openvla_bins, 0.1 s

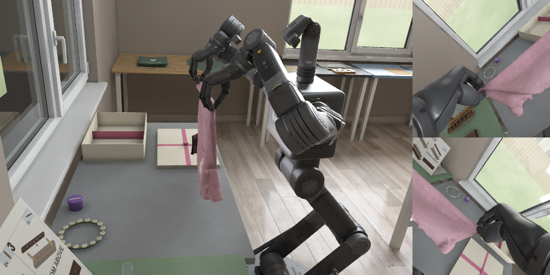R -21 -216 1334, -11 91 39, -94 3 -33, 0, tips 17 48 121, 20 60 126, 4 55 124, -12 52 122, -27 54 109. L 23 -98 1077, -11 91 41, 99 12 2, 0, tips 15 -43 122, 20 -59 125, 4 -58 125, -13 -53 122, -27 -54 109. Base. Camera 812, 5 -91 -41

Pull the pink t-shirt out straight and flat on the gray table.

131 127 128 129 128 128 1 128 128 128 128 128 128 128 128 128 128 128 128 128 128 128 131 127 128 129 128 127 0 128 128 128 128 128 128 128 128 128 128 128 128 128 128 128 128 128 128
